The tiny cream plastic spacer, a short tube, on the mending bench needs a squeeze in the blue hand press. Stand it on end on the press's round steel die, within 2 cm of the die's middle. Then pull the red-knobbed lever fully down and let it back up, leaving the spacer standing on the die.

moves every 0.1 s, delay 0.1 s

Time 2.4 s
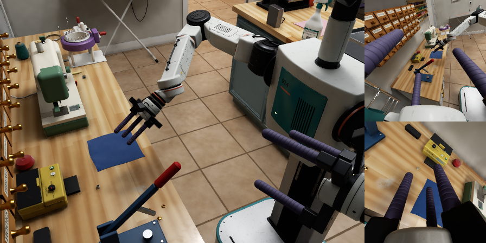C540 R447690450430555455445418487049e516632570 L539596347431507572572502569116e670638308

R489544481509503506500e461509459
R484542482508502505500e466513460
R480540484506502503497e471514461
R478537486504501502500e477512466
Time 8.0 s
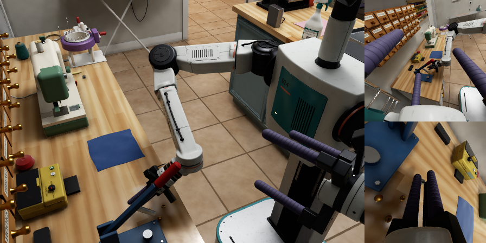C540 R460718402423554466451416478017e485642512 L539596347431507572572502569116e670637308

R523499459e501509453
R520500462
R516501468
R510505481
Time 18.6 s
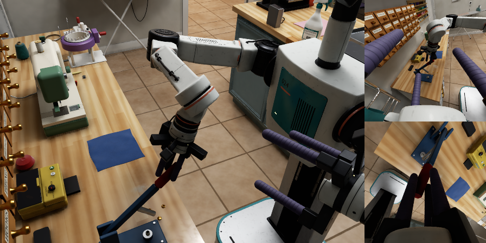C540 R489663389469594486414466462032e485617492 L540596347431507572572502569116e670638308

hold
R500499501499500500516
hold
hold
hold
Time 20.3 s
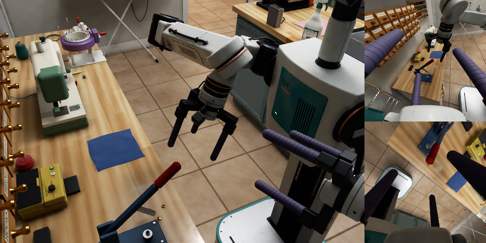C540 R508642397469594486414465462116e488603493 L540596347431507572572502569116e670638308

hold
hold
hold
hold
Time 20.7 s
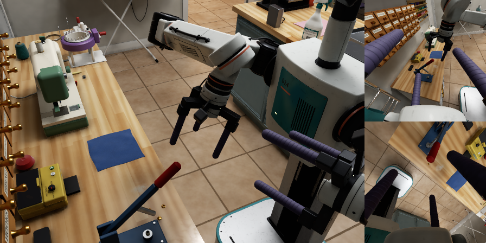C540 R509641397469594486414466462116e489603493 L539596347431507572572502569116e670638308

hold
hold
hold
hold
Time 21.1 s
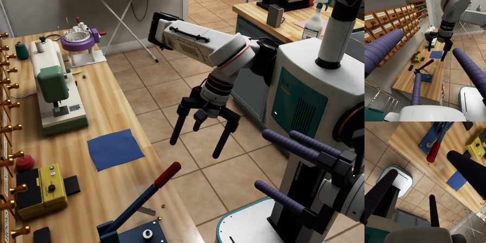C540 R509641397469594486414466462116e489603493 L539596347431507572572502569116e670638308

hold
hold
hold
hold
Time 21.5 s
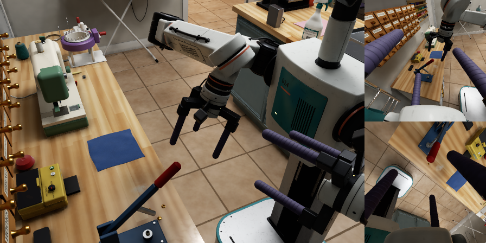C540 R509641397469594486414466462116e489603493 L539596347431507572572502569116e670638308

done
